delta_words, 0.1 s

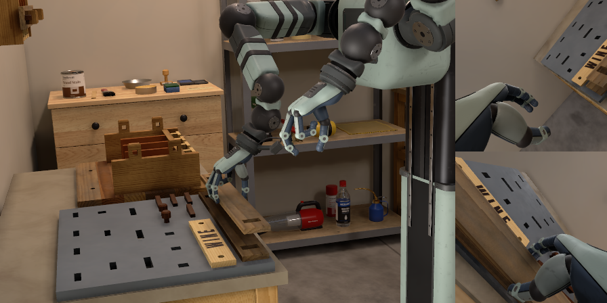R -17 461 1497, 0 100 0, -97 0 -23, 52, tips 13 7 104, 20 71 105, 5 71 105, -8 34 49. L 127 271 1155, 0 100 0, 98 0 21, 35, tips 13 -16 104, 20 -63 105, 5 -63 105, -8 -34 55. Base. Camera 540, -1 23 97, 100 5 0

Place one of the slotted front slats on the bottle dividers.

R away 1 tipaway 0 close 15t500511499i500493499m500495499r500501499 L right 0 tipaway 0 close 1t500500500i500500500m500501500r500500500
